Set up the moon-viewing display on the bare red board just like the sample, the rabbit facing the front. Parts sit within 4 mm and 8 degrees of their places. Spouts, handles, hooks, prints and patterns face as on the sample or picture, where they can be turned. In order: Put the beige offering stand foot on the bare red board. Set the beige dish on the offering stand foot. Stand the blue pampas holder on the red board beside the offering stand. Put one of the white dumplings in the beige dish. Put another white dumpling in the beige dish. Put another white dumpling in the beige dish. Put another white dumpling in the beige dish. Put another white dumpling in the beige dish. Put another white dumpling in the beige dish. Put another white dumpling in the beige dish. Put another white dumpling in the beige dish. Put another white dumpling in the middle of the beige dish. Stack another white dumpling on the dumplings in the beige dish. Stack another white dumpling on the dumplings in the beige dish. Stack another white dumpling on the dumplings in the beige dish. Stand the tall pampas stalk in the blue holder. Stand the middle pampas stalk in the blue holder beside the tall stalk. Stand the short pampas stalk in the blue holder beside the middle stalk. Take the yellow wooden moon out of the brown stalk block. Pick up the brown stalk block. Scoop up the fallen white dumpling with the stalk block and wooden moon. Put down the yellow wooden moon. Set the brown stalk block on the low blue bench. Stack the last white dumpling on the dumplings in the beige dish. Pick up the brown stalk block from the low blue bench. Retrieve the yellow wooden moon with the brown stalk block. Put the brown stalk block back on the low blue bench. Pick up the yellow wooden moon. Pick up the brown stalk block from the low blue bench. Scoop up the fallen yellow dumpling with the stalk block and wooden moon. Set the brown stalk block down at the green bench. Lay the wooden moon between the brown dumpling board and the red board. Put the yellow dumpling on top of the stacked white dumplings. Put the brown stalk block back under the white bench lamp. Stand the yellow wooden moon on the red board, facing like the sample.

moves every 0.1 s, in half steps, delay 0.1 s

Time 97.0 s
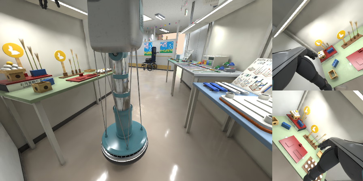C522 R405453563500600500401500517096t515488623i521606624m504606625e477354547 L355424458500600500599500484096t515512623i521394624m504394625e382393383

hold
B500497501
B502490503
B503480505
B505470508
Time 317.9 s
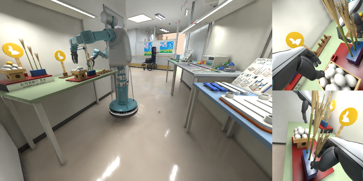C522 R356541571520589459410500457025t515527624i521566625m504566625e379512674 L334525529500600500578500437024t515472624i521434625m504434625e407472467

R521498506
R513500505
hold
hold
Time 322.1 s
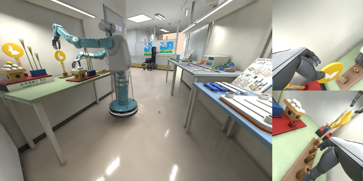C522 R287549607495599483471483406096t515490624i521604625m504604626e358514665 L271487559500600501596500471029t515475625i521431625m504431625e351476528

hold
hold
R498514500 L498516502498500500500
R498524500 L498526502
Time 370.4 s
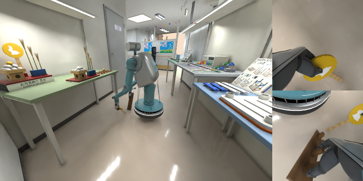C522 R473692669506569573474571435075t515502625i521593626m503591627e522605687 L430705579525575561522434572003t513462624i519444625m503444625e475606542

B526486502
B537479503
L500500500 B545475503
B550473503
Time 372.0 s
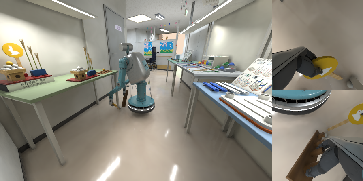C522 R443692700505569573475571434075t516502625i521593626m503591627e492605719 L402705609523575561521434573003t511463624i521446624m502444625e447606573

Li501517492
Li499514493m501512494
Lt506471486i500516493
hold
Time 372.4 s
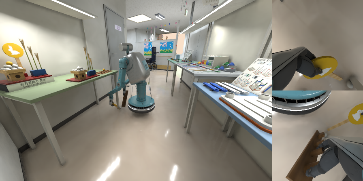C522 R443692700505569573475571434075t516502625i521593626m503591627e491605719 L402705609523575561521434573003t511462624i519445624m503443625e447606573

R498500500 L500500502i499514494m502511495
R496500497 L497502504500498498500
R493502496t500528499 L497502505499496496500
R491502496 L496502507499494494500m501512494
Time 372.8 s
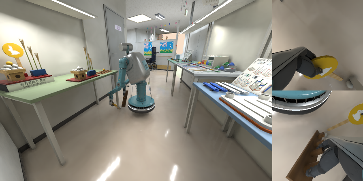C522 R443693700505569573475571434075t516502625i521593626m503591627e491605719 L402706610523575562520434573003t512462624i522445625m504443626e447606574

R489504496 L496504509499494494500
R487504495500498498500 L494506511499492494500
R487506495 L494506511497492493500
R489506494 L494506511498492491500t506471487
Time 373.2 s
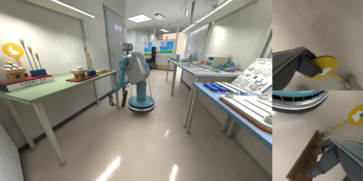C522 R440694699505568573476572435075t516502625i521593626m503591627e489605717 L401706612524575562514434574003t512462624i522445625m504443626e443606577

R489504494 L494506511498494491500
R487504495498498500500 L494504511499494494500
R487504495t499528499 L493504513499492494500
R487504495 L494506511497492493500
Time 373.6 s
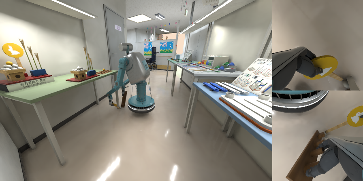C522 R438695698504568573477572434075t516502625i521593626m503591627e486605715 L399708614525574562506435575003t513462624i522445625m504443625e438605582

R489506496 L494504511497494493500t507470486
R491504496 L496504507499494494500
R493502496 L497502505
L499502504500498498500
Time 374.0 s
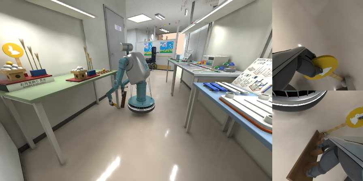C522 R435696697504568573477572434075t515502625i521593626m503591627e483605713 L398709616525574563499435576003t513462624i522445625m504443625e433604587

L500500502
hold
hold
hold
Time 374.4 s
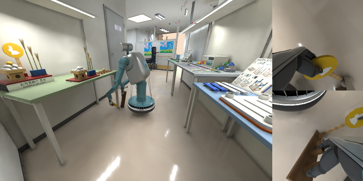C522 R435697697504568573477572434075t515502625i521593626m503591627e483605713 L398709617525573563498435576003t513462624i522445625m504443625e432603588

hold
R500500498500500498500 L500500500500502500500
L500500502500504502500
R498498498 L501502506501504504500
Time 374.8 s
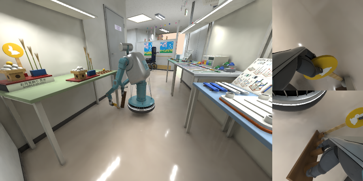C522 R435697697505568573478572434075t515502625i521593626m503591627e483605712 L398709617525573563498435576003t513462624i522445625m504443625e432603588

R498498498 L503502507501506506500
R499500496 L503502507501506506500
R499500496 L501502506501506504500t508470486i498515493
R499500496 L501502506502504502500
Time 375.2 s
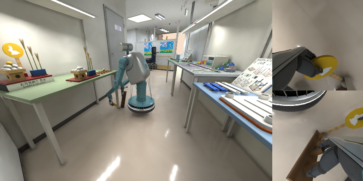C522 R435697697505568573478572434075t515502625i521593626m503591627e482605712 L398709618525574562504435576003t513462624i522445625m504443625e434604587

R499498496 L501500504
R499498494 Li499517492
R497498493498502500500
R499500494 L502500502i501519491
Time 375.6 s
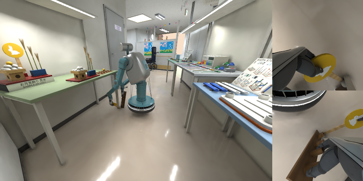C522 R435697696505568573478572434075t514502625i521593627m503591627e482605711 L399710619525574562506435576002t515462624i519443625m504445625e434604588

R499500494 Lt504471486i502521490
R499498494 L502498502i499519491
R497498493 Lt501470486i494512495
Li497515494
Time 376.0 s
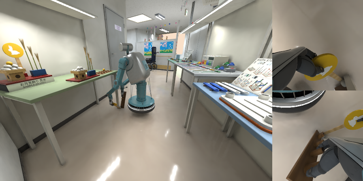C522 R434697694506568573477572434075t514502625i521593627m503591627e481605710 L399709619526574562506435575002t518462624i523444625m504445625e434604588

R499498496 L500500502i500519491m501509495
Lt501471486i498519492
hold
hold
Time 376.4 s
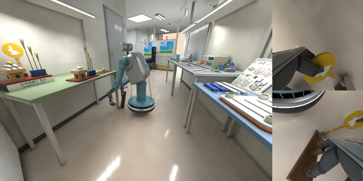C522 R434697694506568573477572434075t514502625i521593627m503591627e481605710 L399709620525574562506435576002t517462624i520443625m504445624e434604588

hold
Li497517492
hold
hold
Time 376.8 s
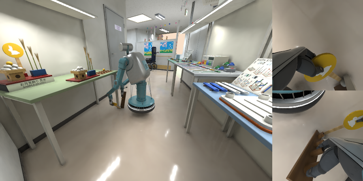C522 R434697694506568573477572434075t514502625i521593627m503591627e481605710 L399709620525574562506435576002t517462624i522443625m504445624e434604588

hold
L502498500t500474488i499517493m500509496
L502496502t500476489i499516493m500508496
L502496502t499477490i499515494
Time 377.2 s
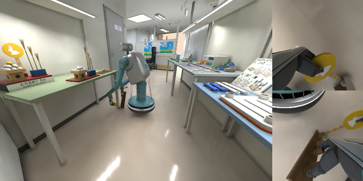C522 R434697694506568573477572434075t514502625i521593627m503591627e481605710 L399709620525574562506435576002t517462624i521443625m504445625e435604588

L499496504t499478491i499514495m500507497
Li499513495
L500498502t499479491
Rt501528499 Li499512495m501506497
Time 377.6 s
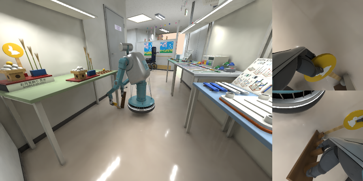C522 R434697694506568573477572434075t514502625i521593627m503591627e481605710 L399709620525574562506435576003t516462624i521444625m503444625e435605588

Lt500479492
hold
Lt500480492
hold
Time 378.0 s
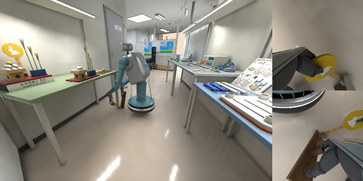C522 R434697694506568573477572434075t514502625i521593627m503591627e481605710 L399709620525574562506435576003t515462625i521444625m503444625e436605587

hold
L500498500
R500496500 L500496500
R498494500 L500494500
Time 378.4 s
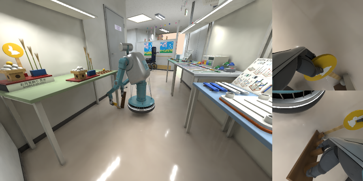C522 R434697694506568573477572434075t514502625i521593627m503591627e481605710 L399708620525574562506435576003t515462625i521444625m503444625e436605587

R498492500 L500492500
R498490500 L498492500
R498490500 L498492500
R500492500 L498492500
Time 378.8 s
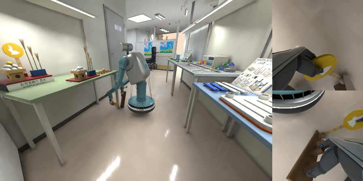C522 R434695694506568573477572434075t514502625i521593627m503591627e481605710 L399707620525574562506435576003t515462625i521444625m503444625e437605586

R500494500
hold
hold
hold
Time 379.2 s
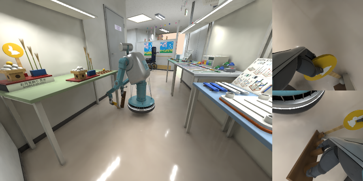C522 R434694694506568573477572434075t514502625i521593627m503591627e482605711 L399706620525574562506435576003t515462625i521444625m503444625e438605585

L500498500
R500500500500500502500 L500498500502502500500
R500502498 L502498498t499480492i499511496
R502504498498500502500t502528499 L503498496504502503500
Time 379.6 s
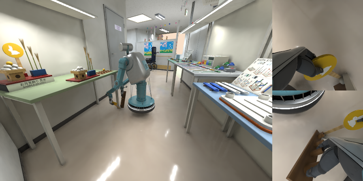C522 R434694694505568573477572434075t514502625i521593627m503591627e482605711 L399706620526574562506435575003t515462625i521444625m503444625e438605585

hold
R500502498498500502500 L500496498
R500504498498500502500 L502496500504502501500
R502504498498500502500 L502498498
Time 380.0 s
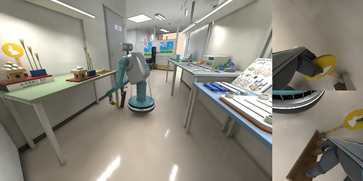C522 R434695693505569572477571434075t515502625i521593627m503591627e482605711 L399705620525573563508434574003t515462625i521444625m503443625e439606584

R500502498496500501500 L502498498504502501500
R500502498 L502496498504502503500
R500502498498500502500
L500498498502500500500
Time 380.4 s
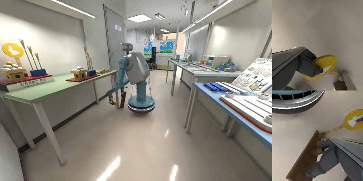C522 R434696693504570571476570432075t515502625i521593627m503591627e483605711 L400705620525572564510432573003t514463625i521444625m503443625e441606582

R500500498498500502500
hold
L500500500
hold
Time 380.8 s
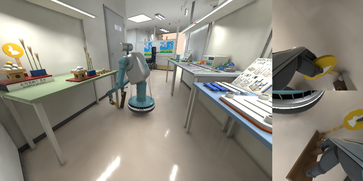C522 R434697693504571571476569432075t515502625i521593627m503591627e483605711 L400705619525572565510431572003t514463625i521444625m503443625e441606582

hold
R502500502498500502500 L500500500502500500500
R503502507495500503500
R504506511493502503500 L498502498
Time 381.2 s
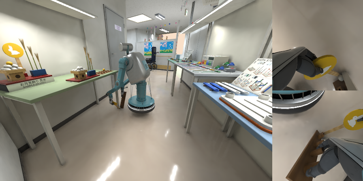C522 R434697693504571570475569432075t515502625i521593627m503591627e483605711 L400705619525572565510431572003t514463625i521444625m503443625e441606582

R505506513491502502500 L498502498502500498500
R505508515491500502500 L498500498
R505508515491500502500t500528499 L498500498
R507508516491500504500 L499502496502500500500
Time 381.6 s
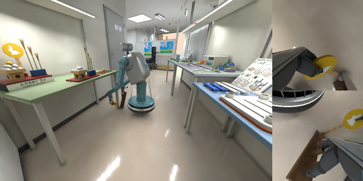C522 R435698696503574567474565429075t515502625i521593627m503590627e485605715 L399705619526571566510430571003t514463625i521444625m503443625e441606582

R507508516489500504500 L499502496504500501500
R505508515489500502500 L499502496
R505508515491500502500 L498502498502498498500
R505508515491500504500
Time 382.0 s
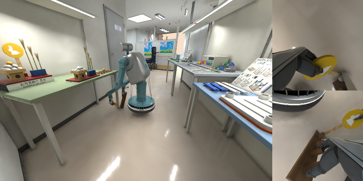C522 R437701699502578562473560425075t515502625i521593627m503590627e488605718 L399705618525570567510429570003t514463625i521444625m503443625e440606581

R507510514491500504500 L498500500502500498500
R505510513491502502500 L500500498
R505510513491502502500 L500500498504500499500
R505508513491500504500 L500500498
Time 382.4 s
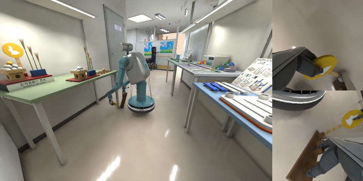C522 R438703702500582558471555422075t515502625i521593627m503590627e489604721 L399706618526569568509429569003t514463625i521444625m503443625e439606581

R508510512491500504500 L498500498
R508510512489500502500 L498500498502500498500
R505510513491500502500 L500500498504500499500
R504506511493500503500 L500500498
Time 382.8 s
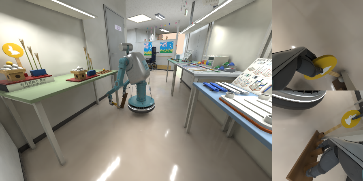C522 R439706705499585553470550419075t515502625i521593627m503590627e491603724 L399706618526567569508427568003t514463625i521444625m503443625e439605581

R503504507493502503500
hold
hold
hold
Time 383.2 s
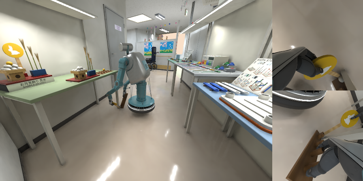C522 R440707706498587550468547417075t515502625i521593627m503590627e491603725 L399706617526566570508426567003t514463625i521444625m503443625e439605581

R500498498
R499500496 L500498500
R500500492 L500494500
R498500491 L502492500
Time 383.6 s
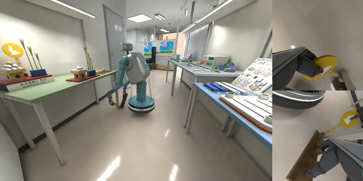C522 R440707706498587550468547417075t515502625i521593627m503590627e491603725 L399706617526566570508426567003t514463625i521444625m503443625e439605581

R498500489 L502492502
R496500489 L500494502500502502500
R498500489 L500494502
R498500491 L502494500
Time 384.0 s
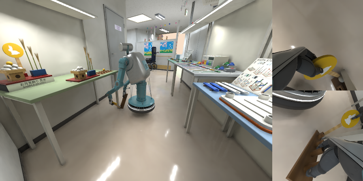C522 R439708704498587550468547417075t515502625i521593627m503590627e490603723 L399704618526567570509426567003t514463625i521444625m503443625e441606580

R498500491498498500500 L500492500
R498500491 L500492500
R498500491
L500496500500500502500
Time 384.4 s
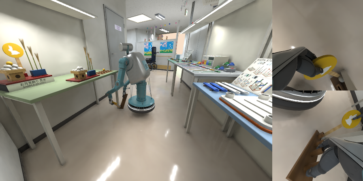C522 R439708702498587550469547417075t515502625i521593627m503590627e489604722 L399703618526567569509427567003t514463625i521444625m503443625e442606579

Rt499528499m502484497
L500498500500500500500
hold
hold
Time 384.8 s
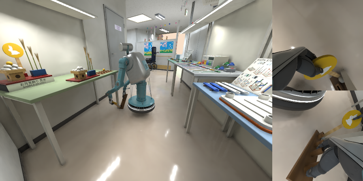C522 R439708702498587549469547417075t514502625i521593627m504590627e489604722 L399702618526568569510427568003t514463625i521444625m503443625e443606578

R499498496
L500496500
R498498491498502502500 L500494500t500479491i499511495m501506498
R498498491 L500494500
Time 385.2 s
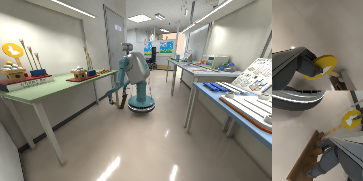C522 R438708701498587549469547417075t514502625i521593627m504590627e489604721 L399702618526567569510427568003t514463625i521444625m503443625e443606578

R496498489t502528499 L500494500
R498498491 L500492500
R496498491 L500492498
R496498489498502500500 L500492498498500500500
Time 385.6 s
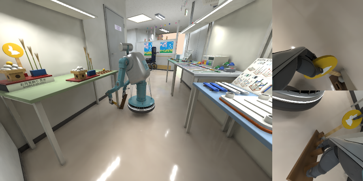C522 R438708699498587549468546417075t514502625i521593627m504590627e489604720 L399701618526568569510427568004t514463624i521445625m504443625e443606577

R496498489 L500492500
R496498491 L500494500
R498498491 L498494500
R498498491 L500492500
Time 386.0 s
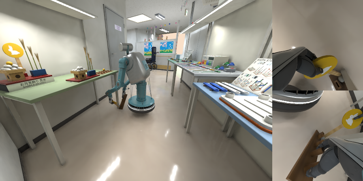C522 R437708697499587549468546417075t514502625i521593627m504590627e488605719 L399699617526568568510428569004t514463624i521445625m504443626e444606577

R498498491 L500494500
R497498493 L500496500
hold
Lm500508497
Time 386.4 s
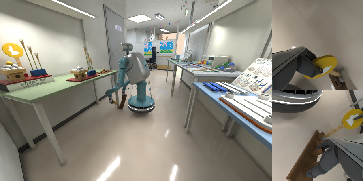C522 R437708696499587549468546417075t514502625i521593627m504590627e488605718 L399698617526568568510428568004t514463624i521445625m504443626e445606576

hold
hold
hold
R500498498498502502500 L502498500500502500500
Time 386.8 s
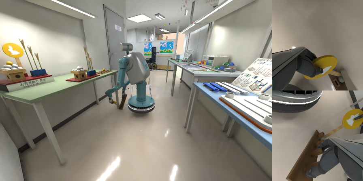C522 R437708696499587549468546417075t514502625i521593627m504590627e487605718 L399698617526568568510428568003t514463624i521445625m503443626e445606576

R502498498 L502498498502504500500
R503498496500500502500 L502498498502506500500
R503500496499500504500 L502498498502506502500
R503500496499500504500 L504496501
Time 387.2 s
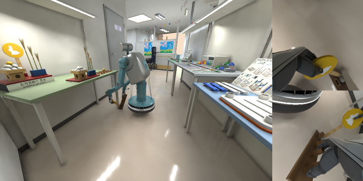C522 R437708696499587549467546418075t514502625i521593627m504590627e488605718 L399698617527568568512427568003t514463624i521445624m503443626e445606576

R505498497499500504500 L506496499501504504500t502478491i499510496
R507498495501500506500 L508494500500504508500
R507500495500500508500 L513494498500504510500
R507500495500500508500t502529499 L512492500502504511500
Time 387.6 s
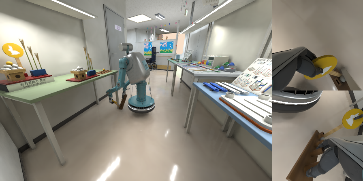C522 R438708695496587550465545418075t514502625i521593627m504590627e490605717 L401697617527569567516428567003t514463624i521445625m503443626e448606574

R509500498501500506500 L510494500502504509500
R507500497501500506500 L510494500502504509500
R507500497500500508500 L512492502502502509500e520498482
R507500495500500508500 L512492502502502511500
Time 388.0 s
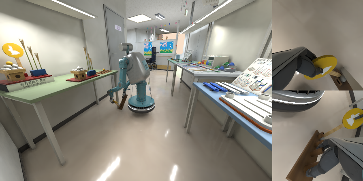C522 R439708694492586551463545419075t515502625i521593627m504590627e494606716 L403696617524570567524429566003t514463624i521445625m503443625e453607571

R509500496501500506500 L512494500502504511500
R507500495501500506500 L513494498502504511500
R507500495501500506500 L512492500500502508500
R509500496499500506500 L512494500500502508500
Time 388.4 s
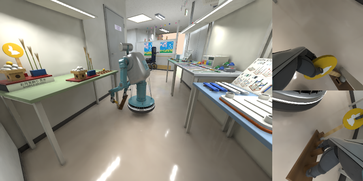C522 R440708694488585552461544419075t515502625i521593627m504590627e497606715 L405694617520571567531430565003t514463624i521445625m503443625e458606568

R509500494499500506500 L514494503501502506500
R509498496501500506500 L514494501501502506500
R509498494501500506500 L514494501500502508500
R509498496501500506500 L514494501500502508500
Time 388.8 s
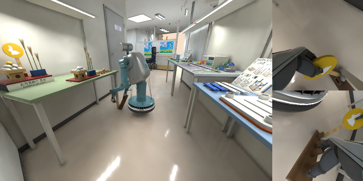C522 R442709693485584553459543420075t515502625i521593627m504590627e500606714 L408693618518572567535432564003t514463624i521445625m503443625e462606566

R507498495501500506500 L512496500499502506500
R505500497 L508496500
L504498501502500502500
hold
